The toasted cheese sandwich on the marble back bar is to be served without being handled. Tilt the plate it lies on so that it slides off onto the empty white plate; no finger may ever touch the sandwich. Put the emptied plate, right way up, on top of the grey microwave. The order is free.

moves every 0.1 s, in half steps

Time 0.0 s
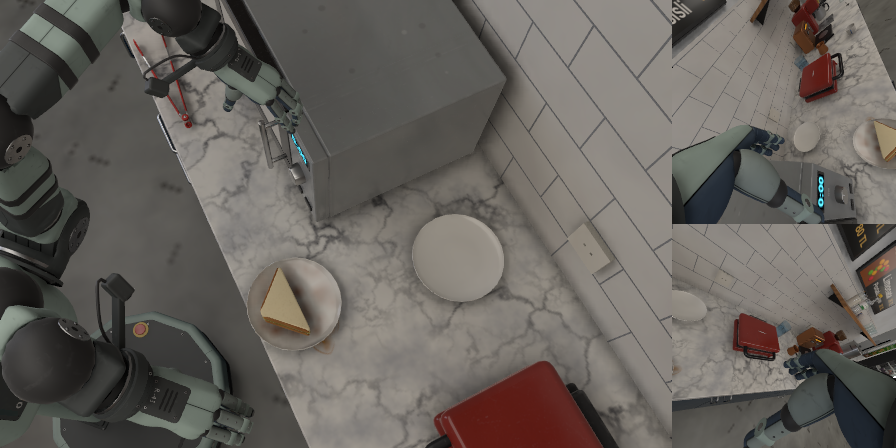C569 R467669259500600500595500468081t513490603i518589604m503590605r489590602e386649247 L475685360500600500405500532081t513510603i518411604m503411605r489410602e405642329

R496500499 L496498499
R496494499e501496501 L496492499
R497478497e501482501 L497478497e501480501
R497462497e503466503 L497462497e501466501
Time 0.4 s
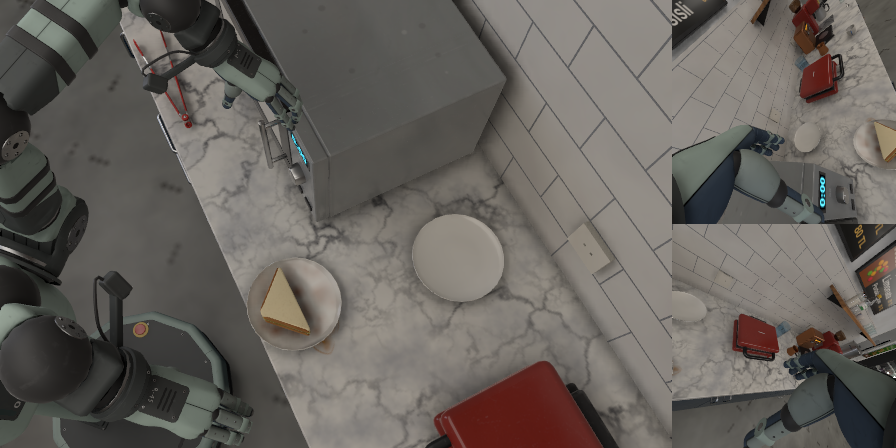C569 R467666259500600500595500468081t513490603i518589604m503590605r489590602e386648248 L475682360500600500405500532081t513510603i518411604m503411605r489410602e405641329

R496452499e503460506 L496452499e501458501
R494450497e505460507 L496450499e502456504
R496458499e503458500 L496456499e503458500
R497472497e501464493 L497470497e506466497
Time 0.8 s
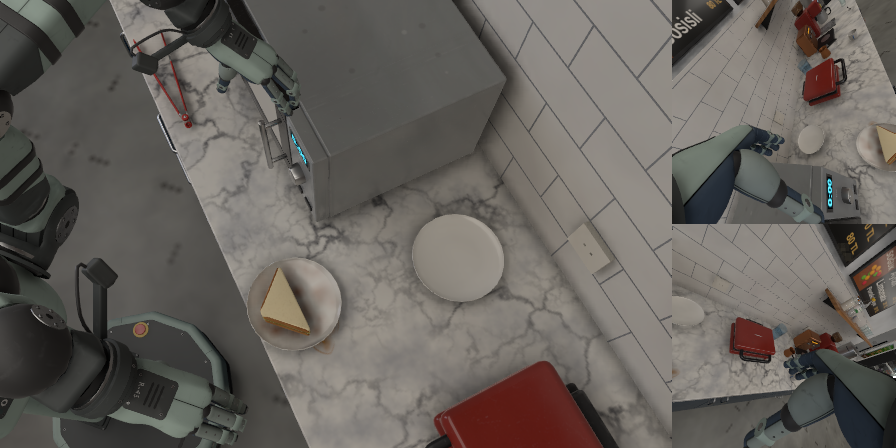C569 R467657259500600500595500468081t513490603i518589604m503590605r489590602e386639248 L474672360500600500405500532081t513510603i518411604m503411605r489410602e405631329

hold
hold
hold
L497498500
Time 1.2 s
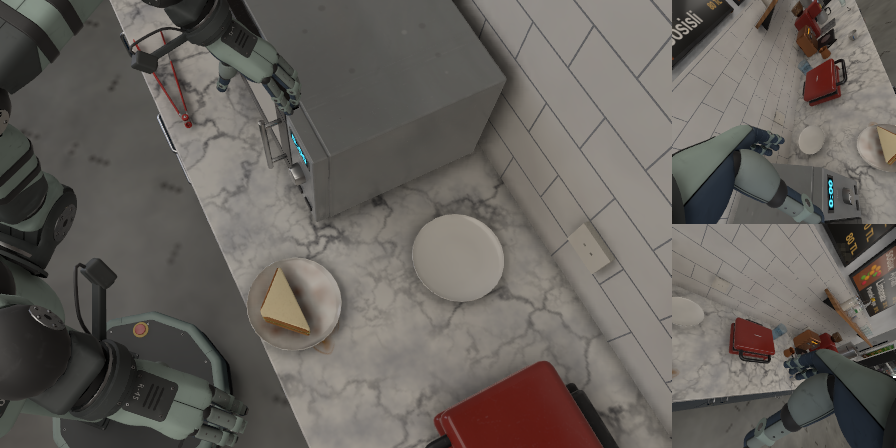C569 R467656259500600500595500468081t513490603i518589604m503590605r489590602e386636247 L475672360500600500405500532081t513510603i518411604m503411605r489410602e406629329

hold
L501502496500500497500t500498501i500502501m500503500r500503500
L519516485495500493500t500494501i500506501m500506500r500506500
L541532475492500488500t500491501i500509501m500509500r500509500
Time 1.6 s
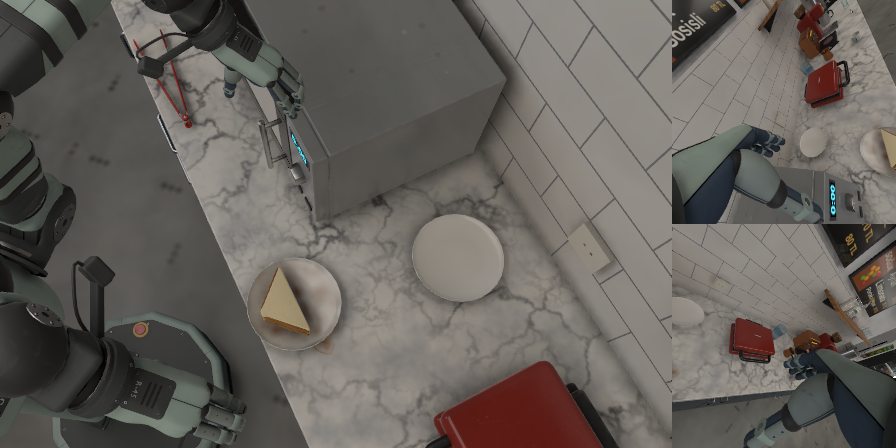C569 R467656259500600500595500468081t513490603i518589604m503590605r489590602e386636247 L476673359502600499405503532081t513508604i518413605m503413605r490413602e407630328

L558546466491498483500t500489500i500510500m500511500r500510500
R499500499 L566556460491496481500t500489500i500510500m500511500r500511500
L565562459490494478500t500489500i500511500m500511500r500511500
L557566458492494474500t500489500i500511500m500511500r500512500
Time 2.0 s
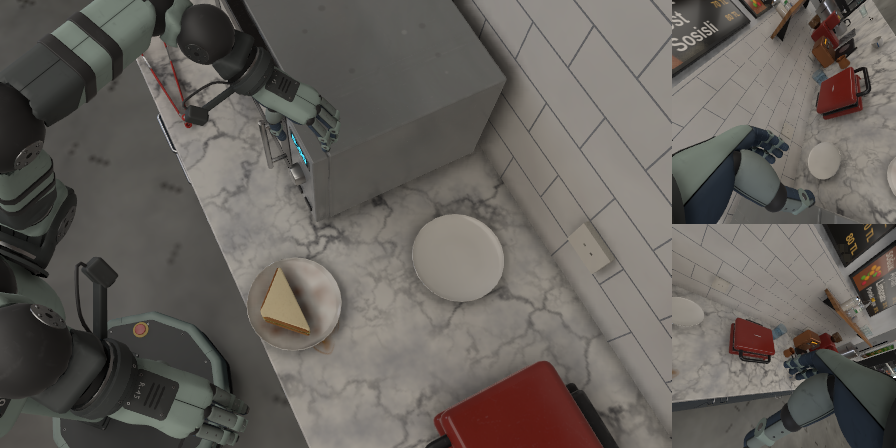C569 R467656259500600500595500468081t513490603i518589604m503590605r489590602e386636247 L491685351516598491406517529056t513495604i518427605m503426605r490426602e414632323

L550572456493492472500t500488500i500511500m500512500r500512500
L545576457494490471500t500489500i500511500m500512500r500512500
L539580454496486469500t500490500i500511500m500512500r500511500
L532584453497484468500t500490500i500511500m500511500r500511500e551534465
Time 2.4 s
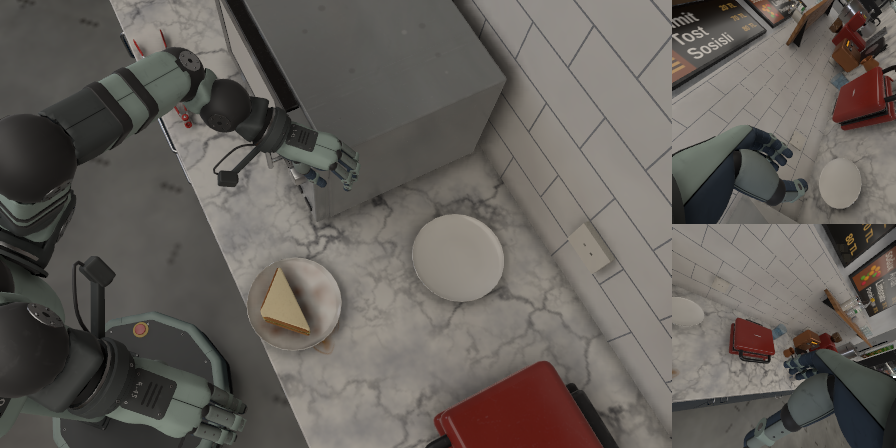C569 R467656259500600500595500468081t513490603i518589604m503590605r489590602e385636247 L502701341536592488410538521030t513482605i518440606m503440605r490440602e422636316

L522588455498484466500t500491500i500506500m500505500r500505500e558540466
L509590457501482466500t500497500i500505500m500504500r500504500
L499592459503480467500t500497500i500502500
L488592460504482469500t500494498i500506499m500504499
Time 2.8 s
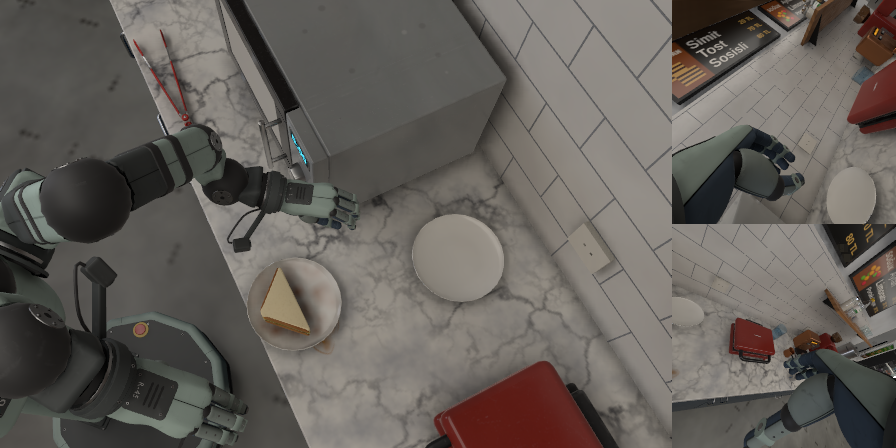C569 R467656259500600500595500468081t513490603i518589604m503590605r489590602e385636248 L506723331560580495421561508015t513475605i518448606m503447605r490447602e435646309

L475594462504482471500t500499500i500501500m500501500e567570488
L464592465503484473500t500499500e566566517
L454588467503486476500i500498500e567580515
L448584471503490481500
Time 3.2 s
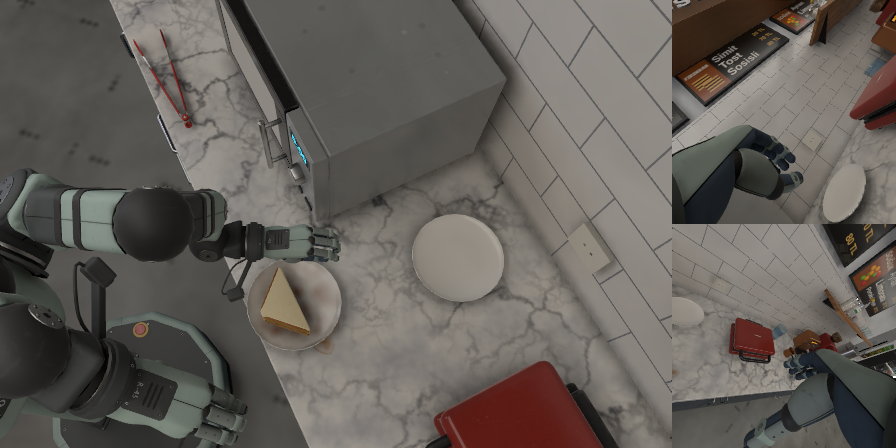C569 R467656259500600500595500468081t513490603i518589604m503590605r489590602e385637248 L499743324574568503432574501012t513473604i518449605m503448605r490447602e449661309

L441580476504494487500i500499500
L435576476502500491500
L428570478501506499500
L433558482500510503500
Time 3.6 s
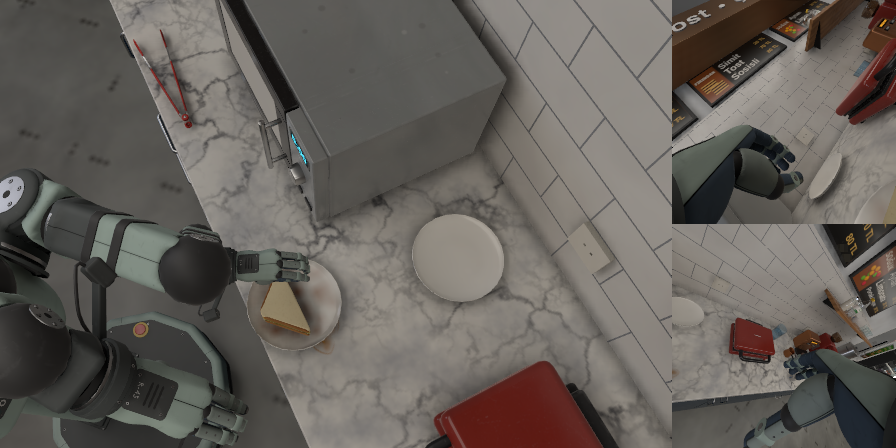C569 R467656259500600500595500468081t513490603i518589604m503590605r489590602e385637248 L486759319576565503435576503013t513473604i518448605m503448605r490447602e456683301

L453536490499510504500
L470520497497508506500e504520498
L479514500499506507500e515492538
L477518501499506507500e530480592
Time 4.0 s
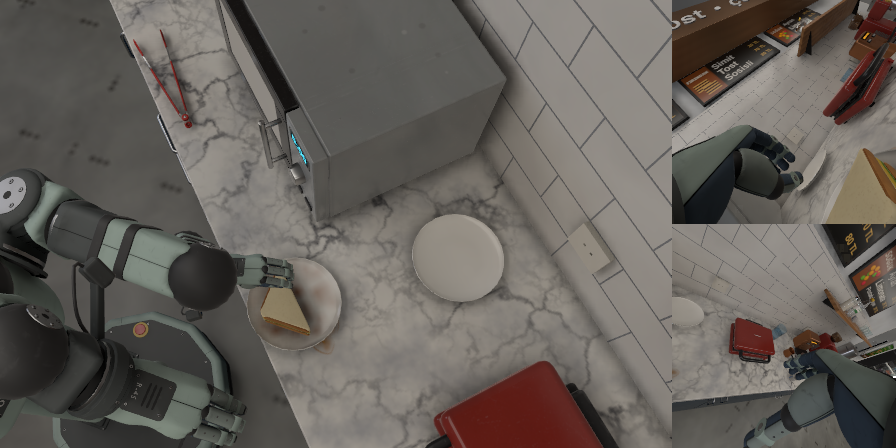C569 R467656259500600500595500468081t513490603i518589604m503590605r489590602e385636248 L479765318573568498432573506013t513473604i518448605m503448605r490447602e458690301

L477516498499508507500e533480646
L483510495497508506500e520490618
L484506494497508506500
L476510494499512510500e497508470
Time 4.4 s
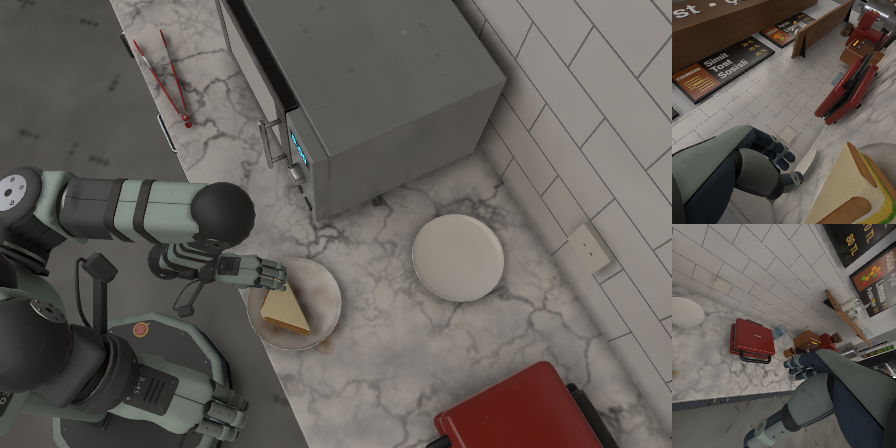C569 R467656260500600500595500468081t513490603i518589604m503590605r489590602e385637248 L476767318570571493429570508013t513473604i518448605m503448605r490447602e462688322

L471514493499514510500e496516439
L478510494499512507500e495516449
hold
hold
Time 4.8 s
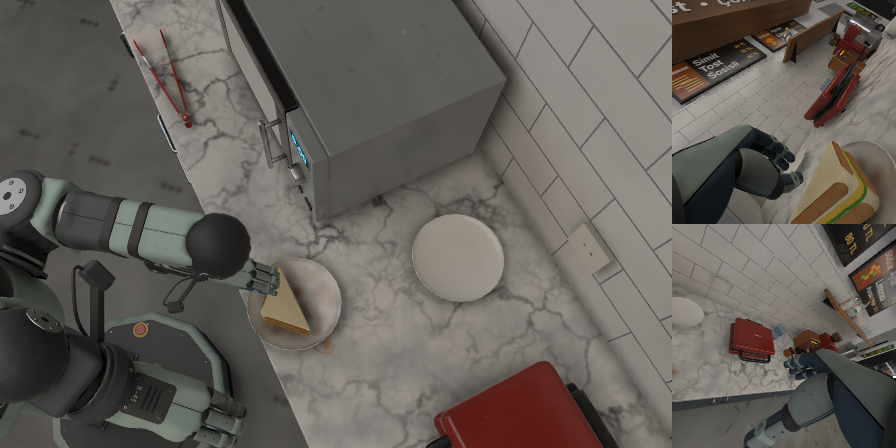C569 R467656258500600500595500468081t513490603i518589604m503590605r489590602e385636247 L472769317566574488427567513013t513473604i518448605m503448605r490447602e461691313

hold
hold
hold
L477512498504500514500
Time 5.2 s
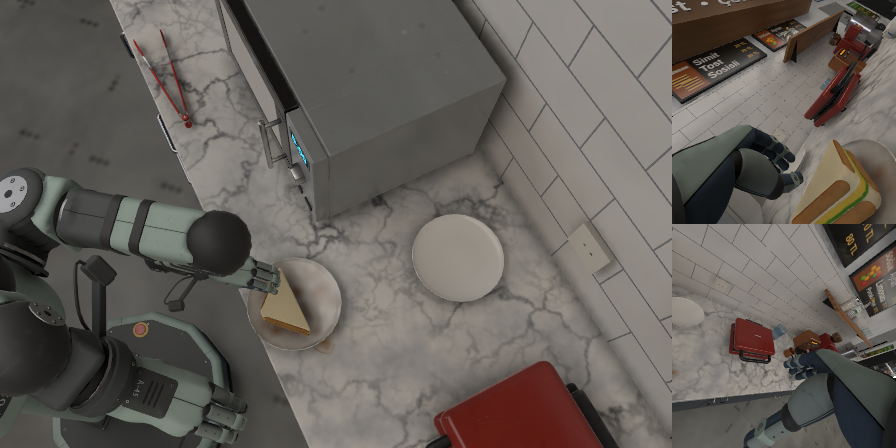C569 R467656259500600500595500468081t513490603i518589604m503590605r489590602e385636248 L472769317566574488427567513013t513473604i518448605m503448605r490447602e462691313

L462528503506500527500
L455538505506500527500
L455542505504498520500
L462544506
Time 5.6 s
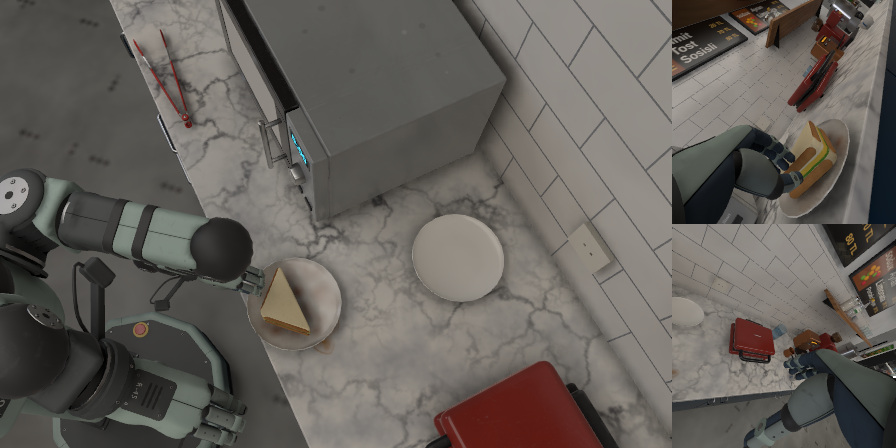C569 R467656259500600500595500468081t513490603i518589604m503590605r489590602e385636248 L463779319551586492416552515013t513473604i518448605m503448605r490447602e462695312

L475544504499500501500
L486540501
L491532498500500497500
L494516497501500496500
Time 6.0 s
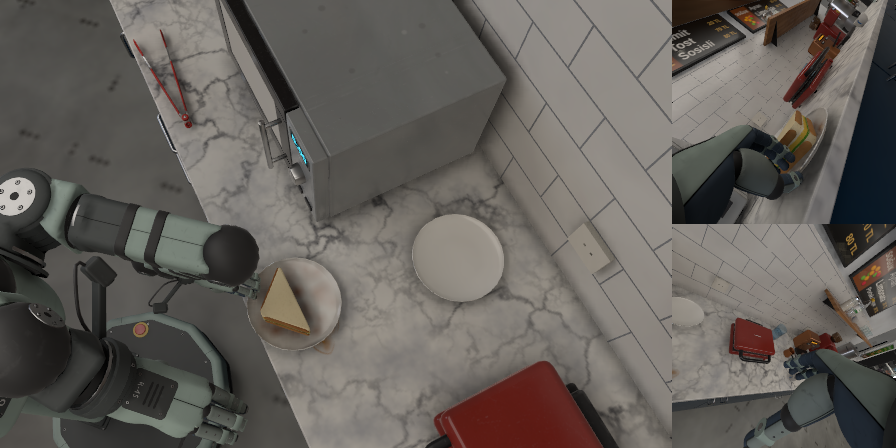C569 R467656259500600500595500468081t513490603i518589604m503590605r489590602e385636248 L460787319552585491416553514013t513473604i518448605m503448605r490447602e462706313

L496504499
hold
hold
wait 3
L497496497
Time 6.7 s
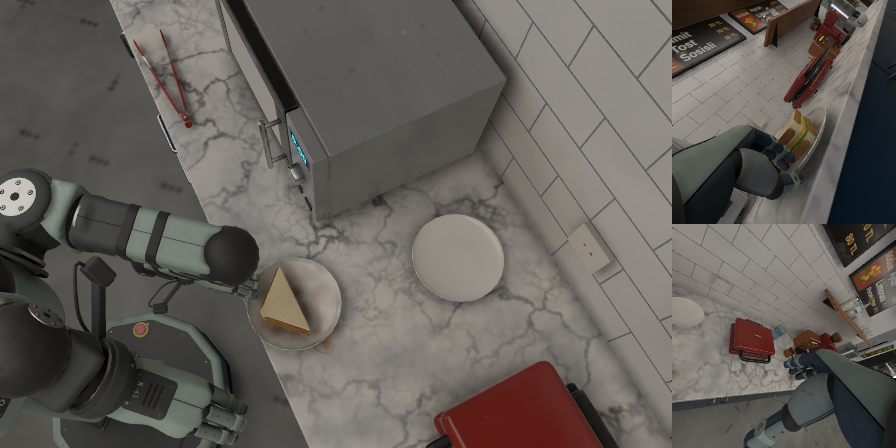C569 R467656259500600500595500468081t513490603i518589604m503590605r489590602e385636248 L460787319553584491417554515013t513473604i518448605m503448605r490447602e462707314

hold
hold
hold
L504502498499500501500
L511506499
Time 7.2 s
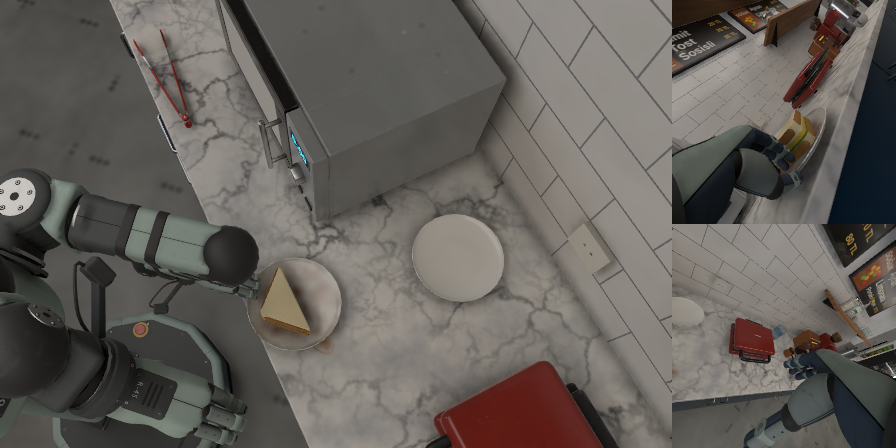C569 R467656259500600500595500468081t513490603i518589604m503590605r489590602e385636248 L461787319552585491416553514013t513473604i518448605m503448605r490447602e462707314

L514506499500502497500
L513504498500502494500
L517502496498500493500
L520500496498500493500
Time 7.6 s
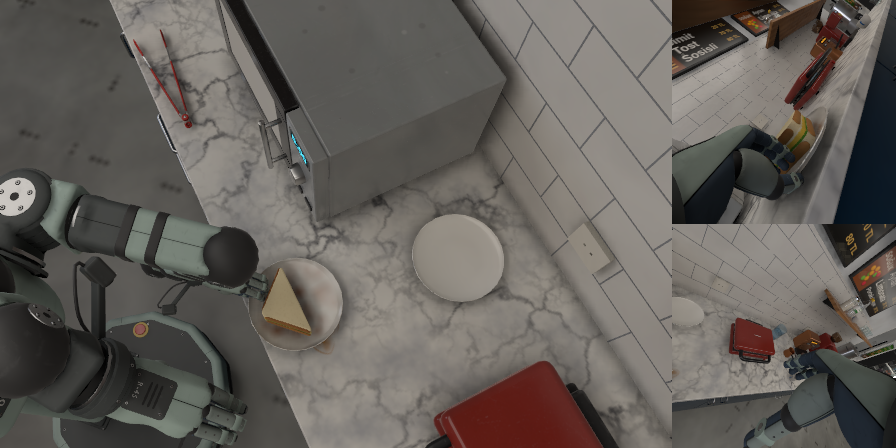C569 R467656259500600500595500468081t513490603i518589604m503590605r489590602e385636248 L465788319555583490419556514014t513474605i518448605m503448605r490447602e462707313

L525498493500500492500t500499500
L531498493499500489500
L536500493498500487500
L539500492496500486500
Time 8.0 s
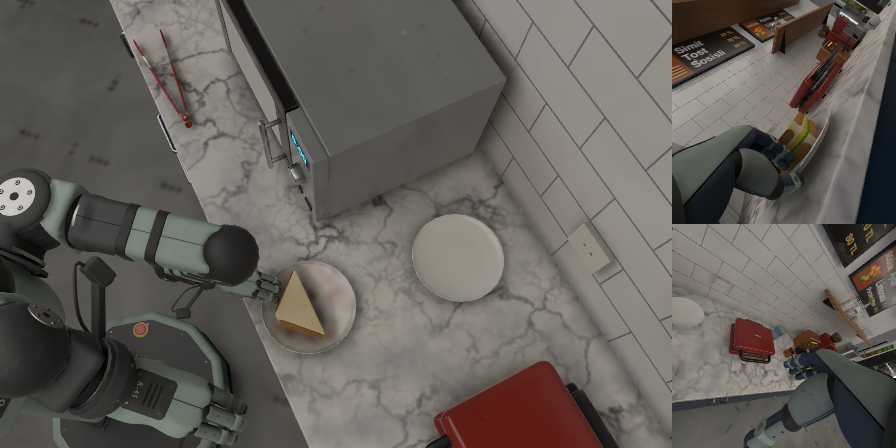C569 R467656259500600500595500468081t513490603i518589604m503590605r489590602e385636248 L471788317561579489423562514014t512475605i518448605m503448605r490447602e462707314

L542500492498500485500t500498499
L543500491498500485500
L543500491498500485500t500497499
L539498492498500485500
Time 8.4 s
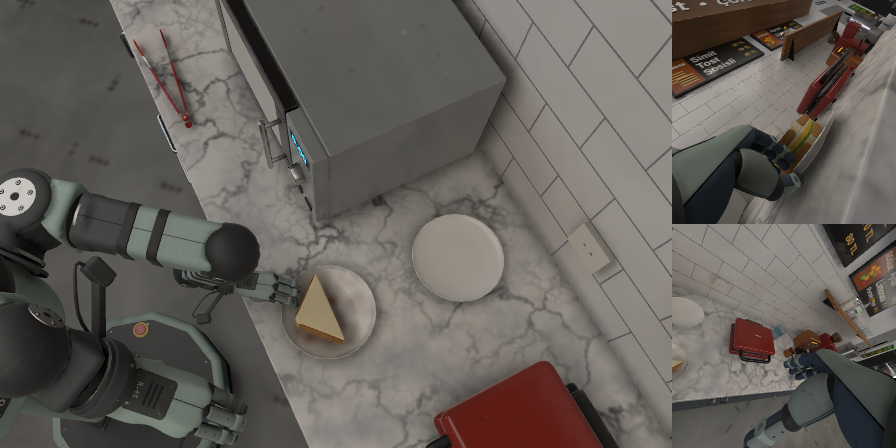C569 R467656259500600500595500468081t513490603i518589604m503590605r489590602e385636248 L482788315570570487431571512014t512474604i518448605m503448605r490447602e463707315

L531498493498500487500
L522498493498500490500
L511498497
Lt501497500
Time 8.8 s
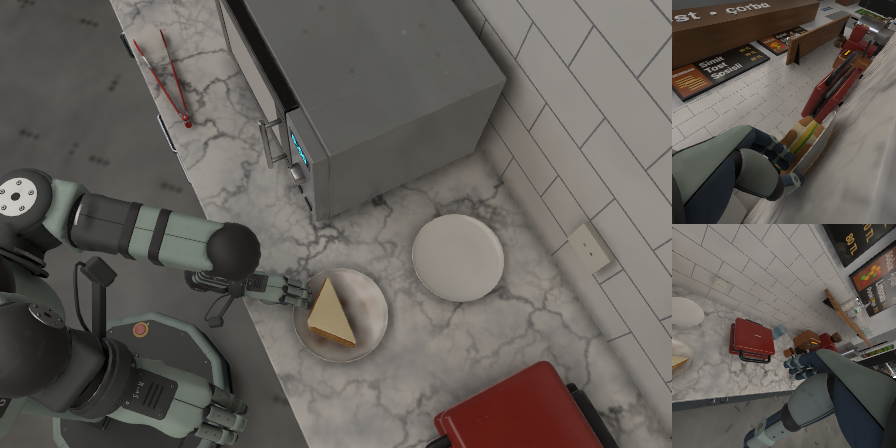C569 R467656259500600500595500468081t513490603i518589604m503590605r489590602e385636248 L487788315574566486435575511014t512474604i518448605m503448605r490447602e463709316

hold
hold
L497498500
L497502503501506499500
L498504509501510499500t500497499
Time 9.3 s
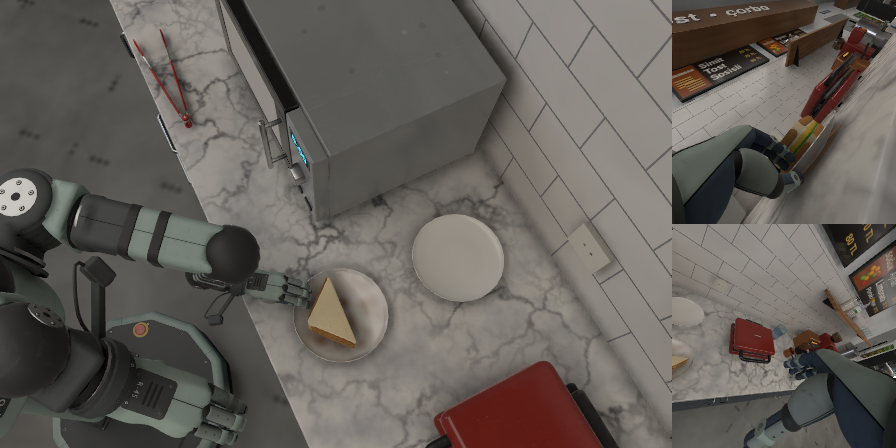C569 R467656259500600500595500468081t513490603i518589604m503590605r489590602e385636248 L487788315574566485435575513013t513473605i518448605m503448605r490447602e462709315

L498504509501510499500
L497506503500506500500t499500500
L497508500t499502500
L499510499
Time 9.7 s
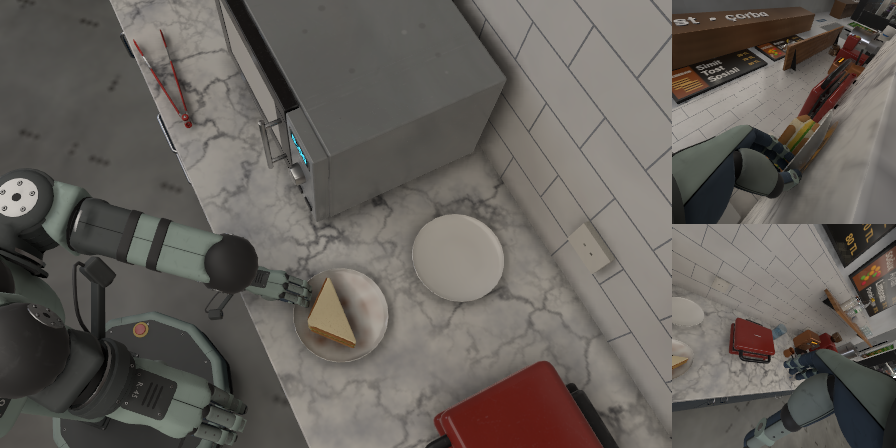C569 R467656259500600500595500468081t513490603i518589604m503590605r489590602e385636248 L487790316573566482436575516009t513469603i518448605m503448605r490447602e462712312

L499498499t500504501
Lt500506502
Lt500506502
Lt500506501
hold
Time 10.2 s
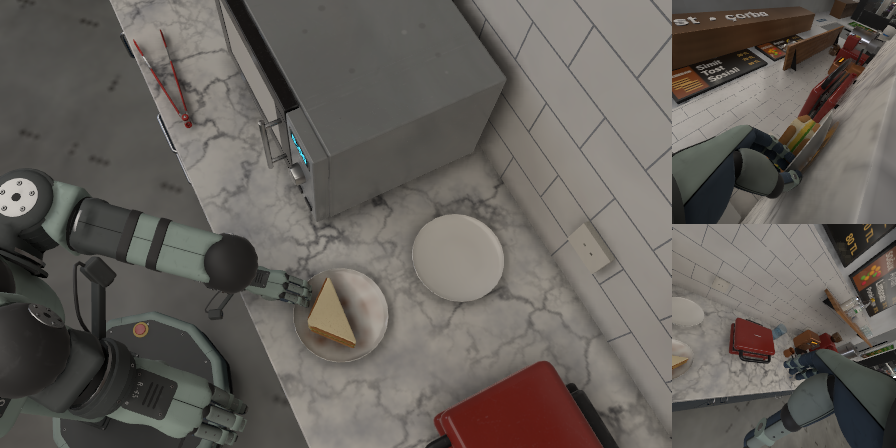C569 R467656259500600500595500468081t513490603i518589604m503590605r489590602e386636248 L487789316573566482436575516011t513472604i518448605m503448605r490447602e462711312

Lt499506501
Lt499507502
L499500499500500497500
L503502497498500496500i500501500m500501500r500501500
L504502498498500496500t500499501i500504500m500504500r500504500
Lt500496500i500505500m500505500r500505500
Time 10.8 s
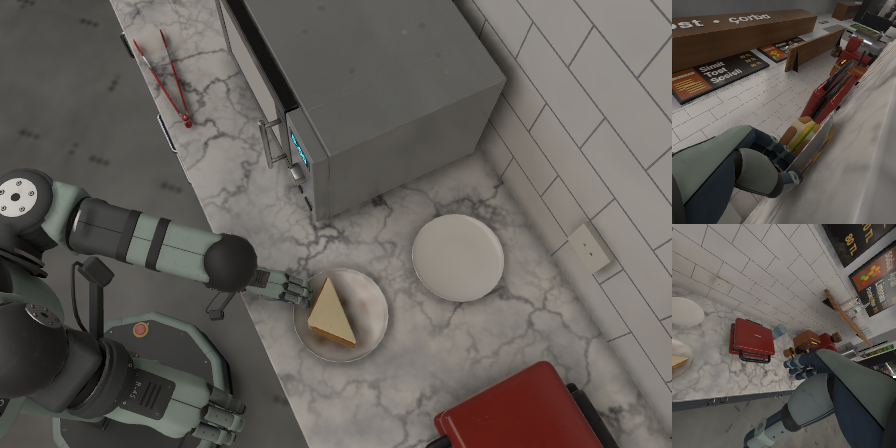C569 R467656259500600500595500468081t513490603i518589604m503590605r489590602e386636248 L487789316575564481438577515011t512472605i518448605m503449605r490448602e462712313

Lt500495500i500506500m500505500r500505500
Lt500500499i500506500m500506500r500505500
Lt500501500i500506500m500506500r500505500
Lt501489496i500506497m500503498r500506500
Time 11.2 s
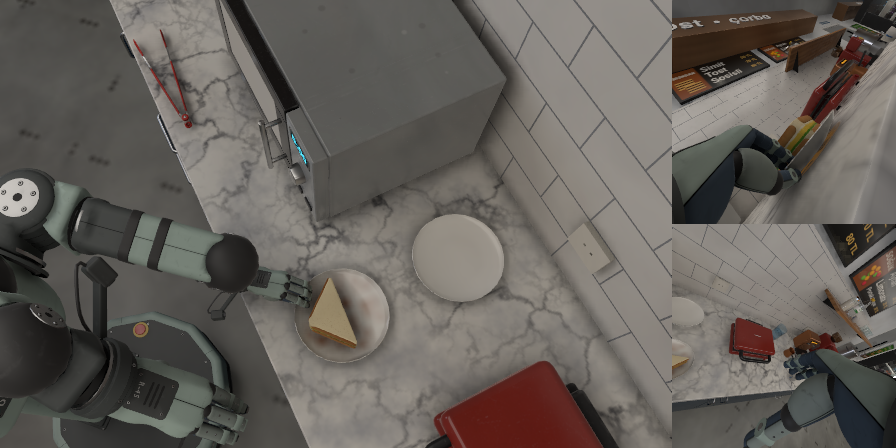C569 R467656259500600500595500468081t513490603i518589604m503590605r489590602e386636248 L488789316575564481438577515002t512470604i518455606m503455606r489454603e462712313

Lt504472487i499513493m500506496
Lt507460474i498520487m501509493r501507497
L499494499501500499500t507460472i498521487m501510493r502509496
L497484497504500498500t507460472m501511493r502510495
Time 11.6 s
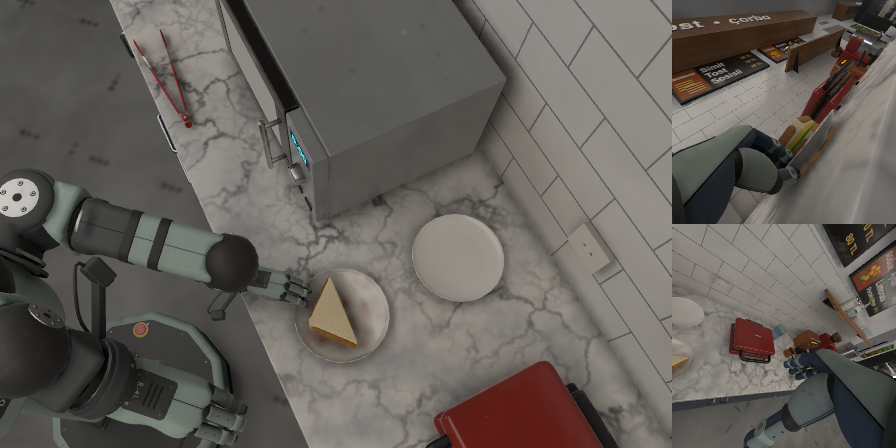C569 R467656259500600500595500468081t513490603i518589604m503590605r489590602e385636248 L488789316575563482439577516000t513467604i518457604m504456604r489456603e462712313

L499470499507500498500m500511494r501509496
L501460496510500495500r501508496
L507456495514500491500t506461473i499521488m500510495
L511454494517500491500
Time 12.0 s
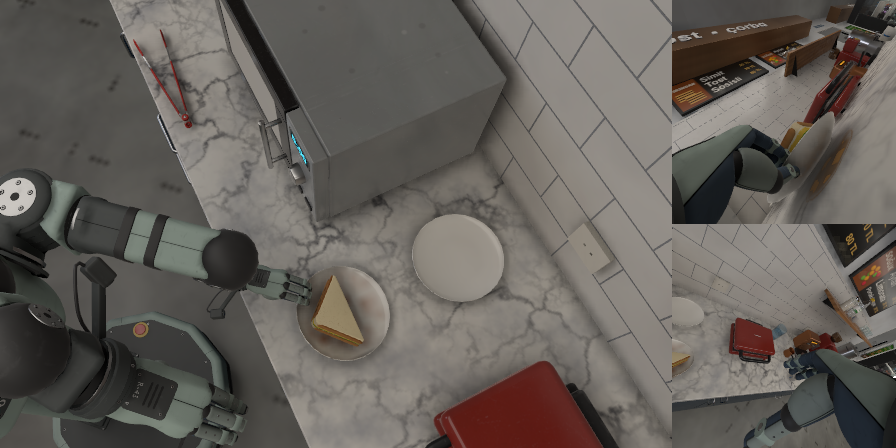C569 R467656259500600500595500468081t513490603i518589604m503590605r489590602e385636248 L489782315577562486442578522000t513465603i517456605m503457604r489458603e462706312

L521454492514500488500i499523487
L531456490509500487500t505463474i499524485
L528466493504500490500
hold
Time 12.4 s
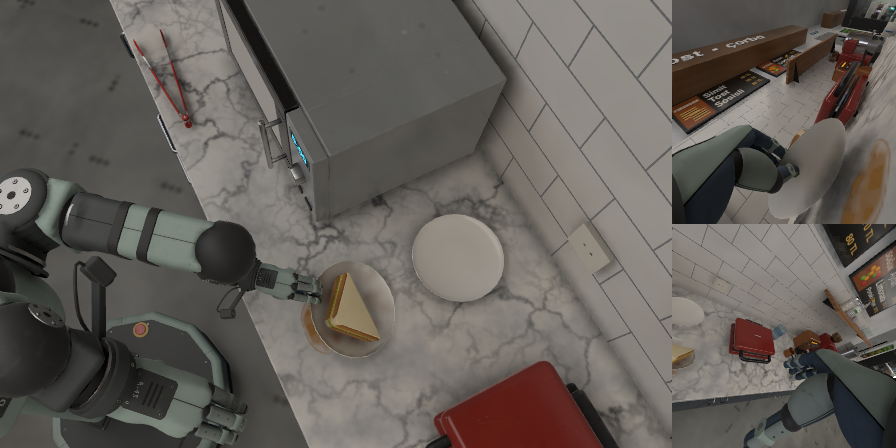C569 R467656259500600500595500468081t513490603i518589604m503590605r489590602e385636248 L495774314582557490447580527000t514464603i517454605m501457604r490458602e462698312

L500492497
L497494497500500497500
hold
L504494504500500494500t504464475i499526485m503510494r501507496
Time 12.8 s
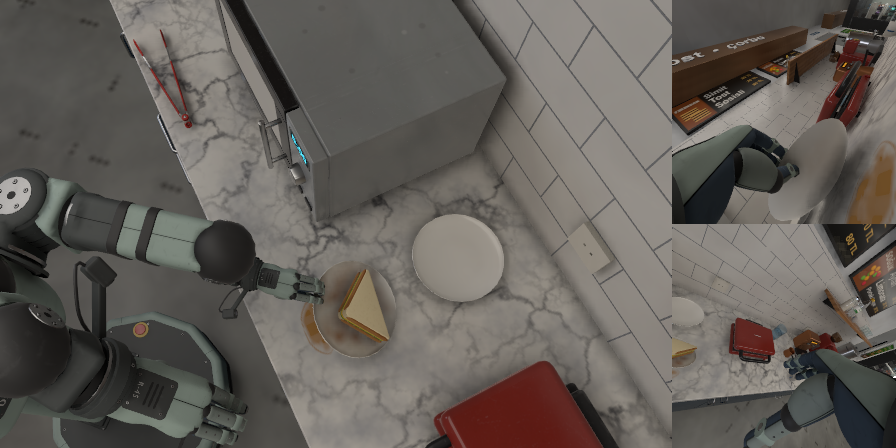C569 R467656259500600500595500468081t513490603i518589604m503590605r489590602e385636247 L495773314582556490448581528000t514464603i517454605m501457604r490458602e462697312

L516490512500498492500
L534486522501492487500
L550484534501488484500
L560486541502486483500
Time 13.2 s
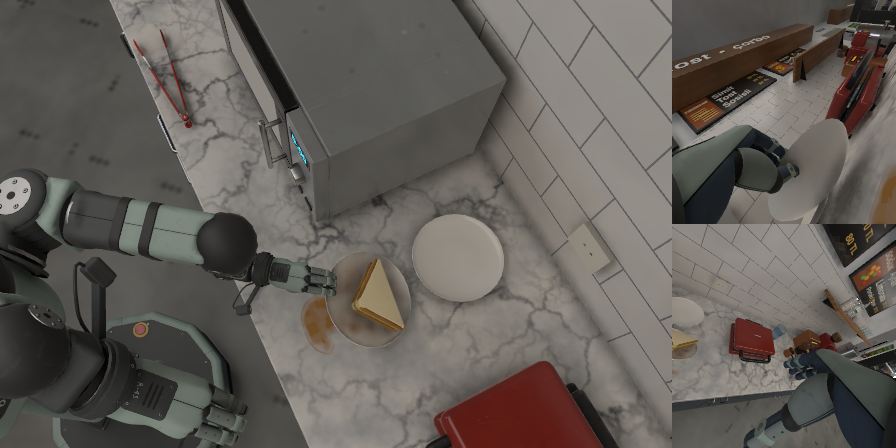C569 R467656259500600500595500468081t513490603i518589604m503590605r489590602e385636248 L503771319586550494452584525000t514464603i517454605m502457604r489458602e463697316

L562490542502484486500
L561496539502482489500
L563500538504480493500
L563504535506478497500
